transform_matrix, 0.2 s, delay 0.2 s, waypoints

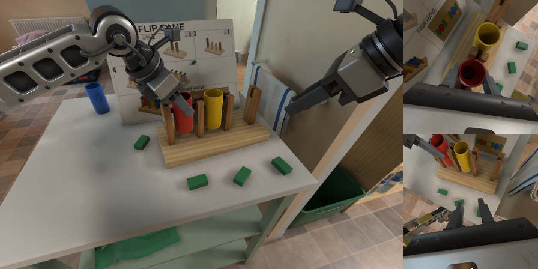R 398 -212 195, 39 42 -82, 73 -69 0, 34. L 507 7 133, 27 -46 -85, -88 -48 -1, 49. Base. Camera 123 -7 377, 74 -6 -67, -9 -100 0
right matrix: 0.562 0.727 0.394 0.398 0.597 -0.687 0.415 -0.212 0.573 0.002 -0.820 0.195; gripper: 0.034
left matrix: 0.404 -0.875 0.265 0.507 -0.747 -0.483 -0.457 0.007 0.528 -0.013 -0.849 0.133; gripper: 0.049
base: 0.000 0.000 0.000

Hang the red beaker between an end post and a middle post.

right matrix: 0.559 0.727 0.399 0.399 0.599 -0.687 0.412 -0.212 0.573 0.009 -0.820 0.195
left matrix: 0.415 -0.871 0.262 0.507 -0.738 -0.491 -0.463 0.007 0.532 -0.001 -0.847 0.125; gripper: 0.062
base: -0.001 0.000 0.000
